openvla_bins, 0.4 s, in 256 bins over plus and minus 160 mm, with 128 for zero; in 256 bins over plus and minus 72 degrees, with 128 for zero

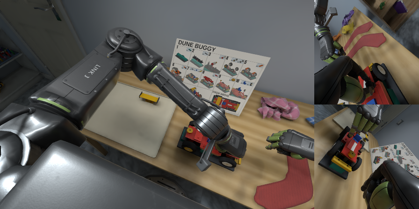R 429 163 518, -11 31 94, -81 -58 10, 0, tips 21 44 80, 17 48 125, 6 43 75, -10 40 66, -22 39 60. L 240 166 497, 8 38 92, -92 -34 22, 1, tips 16 -35 124, 16 -58 125, 7 -45 63, -10 -43 56, -22 -42 51. Base. Head 22 55. Camera 626, 0 -58 -82

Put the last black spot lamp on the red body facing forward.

128 128 128 128 128 128 0 128 128 128 128 128 128 128 128 128 128 128 128 128 128 128 128 131 132 128 128 128 0 128 128 128 128 128 128 128 128 128 128 128 128 128 128 128 128 128 128 128 128
